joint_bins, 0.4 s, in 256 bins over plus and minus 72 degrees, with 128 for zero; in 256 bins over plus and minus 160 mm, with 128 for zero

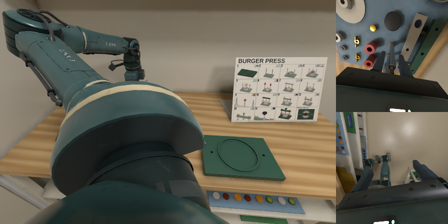R joints -9 120 31 128 -55 86 -132, 307 -281 263, 0 0 -100, 0 -100 0, 110. L joints 60 130 -85 90 -70 73 116, 90 685 120, 0 0 -100, 37 93 0, 36. Torso joints 424. Base. Head 72 39. Camera 55 81 482, 23 74 -64, 95 -30 0

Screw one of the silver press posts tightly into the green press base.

128 128 128 128 128 128 128 255 128 128 128 128 128 128 128 0 128 128 128 128 128 128
